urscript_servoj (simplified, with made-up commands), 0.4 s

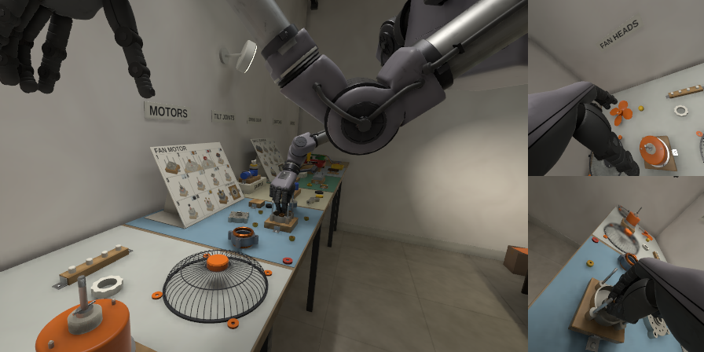R joints -31 55 105 89 -44 -65, 291 -411 64, 3 5 -100, 57 82 6, 4, tips 15 38 125, 21 57 126, 5 57 125, -11 40 66, -27 38 59. L joints 41 -20 98 -20 -101 -3, 602 157 395, 0 0 -100, -100 0 0, 96, tips 15 12 123, 26 -105 124, 5 -106 125, -16 -106 122, -40 -102 103. Torso joints 604. Base. Camera 422 463 360, -6 -98 -20, -100 5 5
right: servoj([-0.5393, 0.9616, 1.8308, 1.5460, -0.7638, -1.1418])
right: rq_move(244)
right: set_thumb([0.015, 0.038, 0.125])
right: set_index([0.021, 0.057, 0.126])
right: set_middle([0.005, 0.057, 0.125])
right: set_ring([-0.011, 0.040, 0.066])
right: set_little([-0.027, 0.038, 0.059])
left: servoj([0.7073, -0.3499, 1.7122, -0.3562, -1.7650, -0.0492])
left: rq_move(0)
left: set_thumb([0.015, 0.012, 0.123])
left: set_index([0.026, -0.105, 0.124])
left: set_middle([0.005, -0.106, 0.125])
left: set_ring([-0.016, -0.106, 0.122])
left: set_little([-0.040, -0.102, 0.103])
set_torso([0.604])
set_base([0.000, 0.000, 0.0000])

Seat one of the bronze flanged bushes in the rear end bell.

right: servoj([-0.5090, 0.8868, 1.7775, 1.5125, -0.8021, -1.1913])
right: rq_move(243)
right: set_thumb([0.015, 0.038, 0.124])
right: set_index([0.021, 0.058, 0.125])
right: set_middle([0.005, 0.057, 0.126])
left: servoj([0.7046, -0.3499, 1.7155, -0.3564, -1.7667, -0.0506])
set_base([0.000, 0.000, 0.0002])
